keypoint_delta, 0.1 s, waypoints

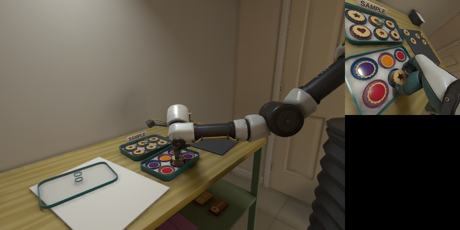R 11 365 708, 0 100 0, 12 0 99, 30, tips 14 16 124, 15 76 125, 6 44 66, -10 42 58, -22 40 53. Base. Camera 411, -1 26 97, 100 3 0

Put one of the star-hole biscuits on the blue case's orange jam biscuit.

R500509501503500514499500484t500507499i501493499m500499500r500499501l501500501 B500500500
